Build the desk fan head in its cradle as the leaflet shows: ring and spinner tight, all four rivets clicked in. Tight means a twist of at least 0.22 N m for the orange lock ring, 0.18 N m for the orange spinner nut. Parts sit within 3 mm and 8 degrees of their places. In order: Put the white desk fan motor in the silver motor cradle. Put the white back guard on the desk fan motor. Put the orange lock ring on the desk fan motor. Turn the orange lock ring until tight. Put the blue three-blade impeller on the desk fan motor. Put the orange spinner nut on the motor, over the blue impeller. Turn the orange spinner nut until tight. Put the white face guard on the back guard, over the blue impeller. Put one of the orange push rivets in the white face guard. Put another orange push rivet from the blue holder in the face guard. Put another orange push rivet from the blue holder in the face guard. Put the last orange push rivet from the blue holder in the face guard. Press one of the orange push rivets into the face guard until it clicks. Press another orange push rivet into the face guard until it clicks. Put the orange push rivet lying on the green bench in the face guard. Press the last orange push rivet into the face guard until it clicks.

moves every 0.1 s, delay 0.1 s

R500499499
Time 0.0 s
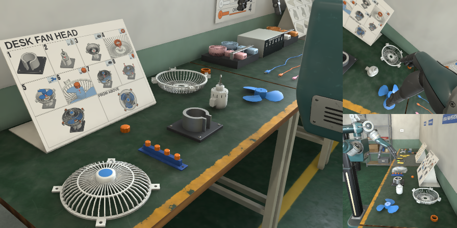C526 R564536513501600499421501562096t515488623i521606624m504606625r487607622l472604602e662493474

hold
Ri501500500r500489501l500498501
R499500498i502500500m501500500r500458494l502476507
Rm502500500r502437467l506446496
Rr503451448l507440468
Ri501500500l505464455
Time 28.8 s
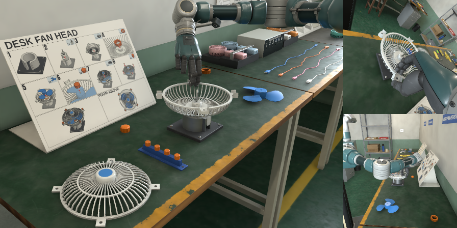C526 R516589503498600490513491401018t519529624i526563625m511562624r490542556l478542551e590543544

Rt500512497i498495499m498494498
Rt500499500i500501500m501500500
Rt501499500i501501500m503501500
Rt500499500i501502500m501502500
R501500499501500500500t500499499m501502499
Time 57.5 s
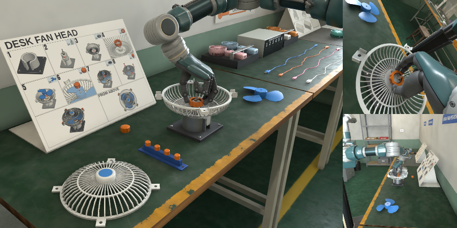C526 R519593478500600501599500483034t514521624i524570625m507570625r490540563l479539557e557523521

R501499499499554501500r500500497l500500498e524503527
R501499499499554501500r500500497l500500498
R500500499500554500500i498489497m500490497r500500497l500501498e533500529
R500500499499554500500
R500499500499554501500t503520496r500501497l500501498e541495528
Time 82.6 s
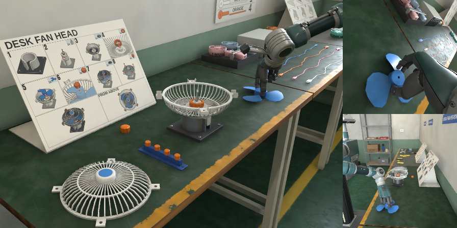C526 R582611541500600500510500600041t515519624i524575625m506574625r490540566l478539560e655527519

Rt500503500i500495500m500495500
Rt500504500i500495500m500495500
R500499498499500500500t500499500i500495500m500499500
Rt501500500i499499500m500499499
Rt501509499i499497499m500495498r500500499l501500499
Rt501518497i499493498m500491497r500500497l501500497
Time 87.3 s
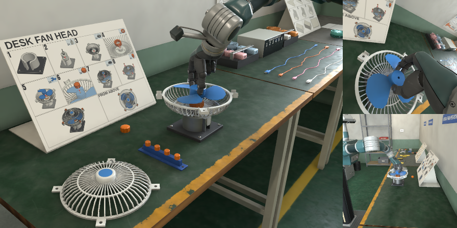C526 R519585478498600501481499598035t514521624i524570625m506571625r490543556l478542551e585513504

hold
hold
R500500499
R500502499
R500504499
R500505498
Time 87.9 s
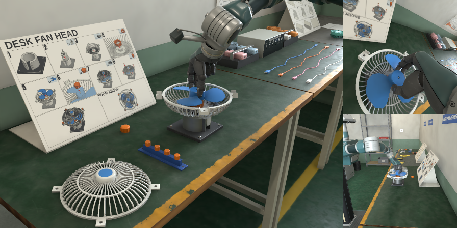C526 R519586478498600501481499598035t514521624i524570625m506571625r490543556l478542551e585514504

R501504498
R501506499t502515497i499493498m500492498
R500500499t502518496i499491498m500490498
hold
Rm500490497
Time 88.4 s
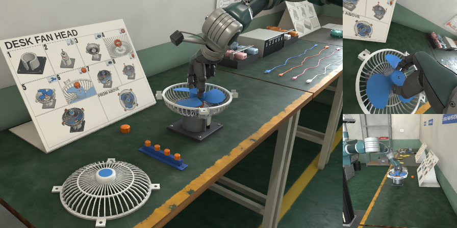C526 R519587478498600501481499598034t515521624i524570625m506571626r490543556l478542551e585514504

Rt502519496
hold
hold
R501499499500494500500t503521495i498491498
R501498498501488500500
R500498499501480500500t502518496i499492498m500491497
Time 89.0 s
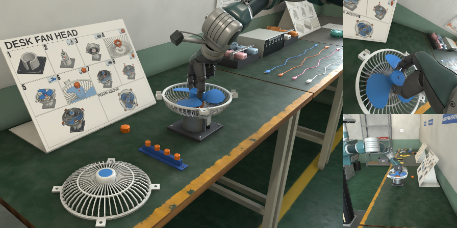C526 R519587478498600501473498596034t516521624i524570625m506571626r490543556l478542551e586514505

R500498499500472500500t501514497i499494499m500493498
R501498499500467500500e527496516
R501499498500465500500t501516497i499493499
R500499498500464500500t501518496i499492498m500491497e530498515
R500499499500465500500t501520495i499490498m500490497
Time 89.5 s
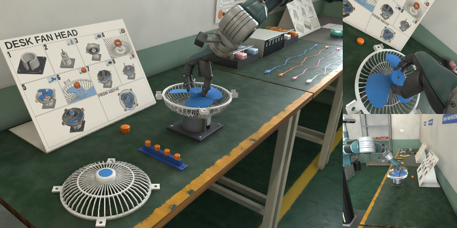C526 R519586478499600500428499569035t516521624i524571625m506571626r490543556l478542551e600512513

R500499499500470501500t501521495
R500500499499476501500
R500500498499486500500m499489497
Rt501517496i498492498m499491497
Rt501515496i499493498m500492497
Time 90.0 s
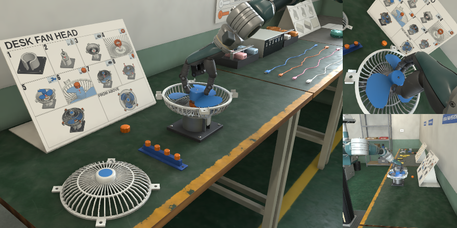C526 R519586478499600499405499532034t515521624i524570625m506571626r490543556l478542551e608513516

Rt501514497
Ri499494498m500493498
R501502499i499494499
R501504499e500500500
R500505499
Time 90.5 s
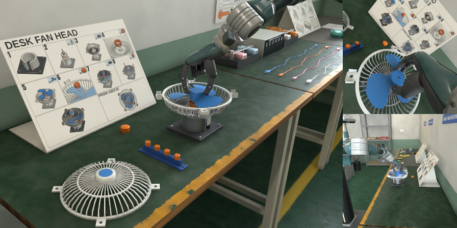C526 R519587478498600499406499533035t515521624i524571625m506571626r490543556l478542551e608513516

R500506498t501515497m500492498
R500500499500500500500t501519496i499492498m500491497
Rt501520496i499491498m500490497
R500500499
hold
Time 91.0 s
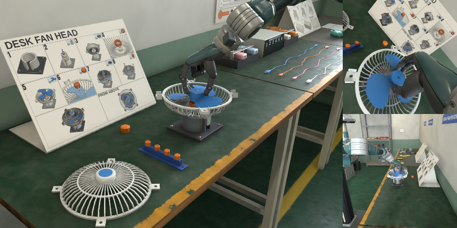C526 R519587478498600499405499533034t515521624i524570625m506571626r490543556l478542551e608513516

hold
hold
R501499498500494500500t501516496i498493498m500491497
R501498498500488500500t501514497i499494499m500493498
R500498499501480500500
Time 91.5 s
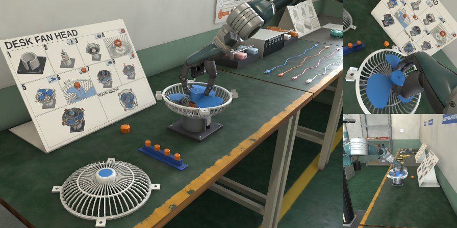C526 R519587478499600498402499521035t515521624i524571625m506571626r490543556l478542551e610513517

R501499499501473499500
R501500499500470499500t501515497m500492498
R500499499499470500500t502517496i498492498m500491497
R500499499500470500500t502520495i498491498m500489497
R500499500500470500500i498490498e503523505
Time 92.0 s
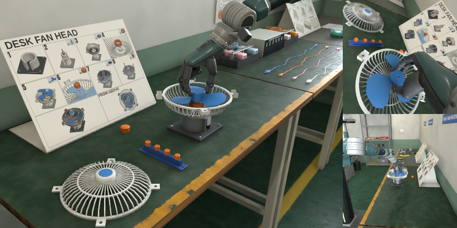C526 R519586478501600498404500472034t515521624i524571625m506571626r490543556l478542551e614513518

R500499499500471500500t502520495
R501500499500473501500
R501500498500477501500
R501500498500487500500
Rt501516496i499492498m499491497
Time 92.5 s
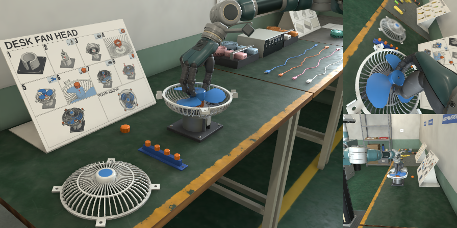C526 R520586478501600497424499435034t515521624i524571625m506571626r490543556l478542551e613524519

Rt501514497i499493498m499492497
hold
R500500499m500493498
R500502499
R500504499
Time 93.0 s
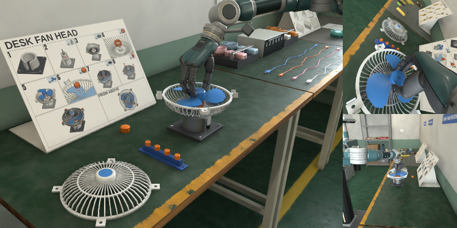C526 R520587478501600498425499434035t515521624i524571625m505571626r490543556l478542551e612524519

R500505499
R500504499
Rt500514497m500492498
Rt500517496i499492498m500491497
Rt501519495i499491498m500490497
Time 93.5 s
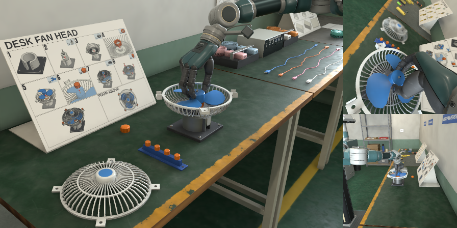C526 R519588478501600498425499434034t515521624i524571625m506571626r490543556l478542551e612525519

Rt501520495i499490498m500489497
R500500499
hold
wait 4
R500499499
hold
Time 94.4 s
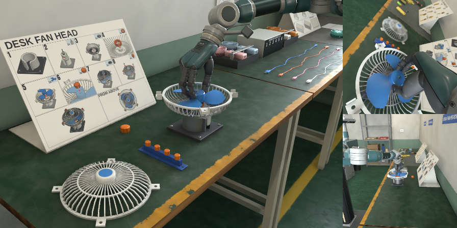C526 R519588478501600498425499434034t515521624i524570625m506571626r490543556l478542551e612525519

R500500499t500517496i499492498m500491497
R501501498t500507499i499497499m500496499
R501502498t500499500i500501500m500501500
Rt500499500i500501500
Rt500499500i500502500m500502500
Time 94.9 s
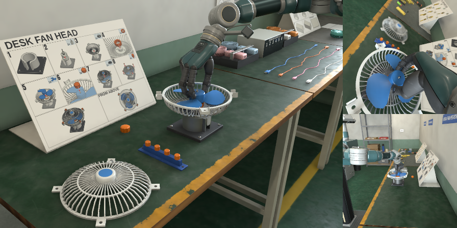C526 R519588478501600498425499434037t515520624i524572625m506573626r490543556l478542551e612525519

Rt500498500i500502500m500502500
Rt500496500i500505500m500505500
Rt500491500i500510500m500508499r500499502l500500503
Rt500490500i499510500r500498506l501498505
Rt501493500i499508500r500498504l501497506
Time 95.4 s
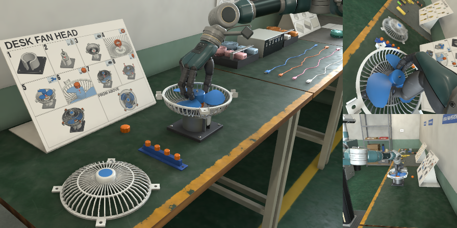C526 R519589478501600498425499434054t515512624i524582625m506581625r490542558l478541554e612526519

Rt501499500i500501500r500498506l500499503
Rt500502500i500498500m501500500r500499505l500500502
R501500498i500499500r500499505l501499503
Rt500508500i500497500m500497500r500500501l501499502
Rt501513499i500495500m500494499r500500497l501500498
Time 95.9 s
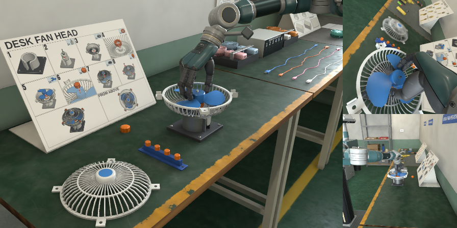C526 R520589478501600498425499434054t515512624i524583625m506581625r490540566l479539559e612525519

Rt501513499i500494500
Rt501505500m500498500r500500497
R500495498t500502500i500497500m500498500r500500497l500500498
R499485497t500500501l500500498
R493475495501501500500m500498500r500501498l500501498
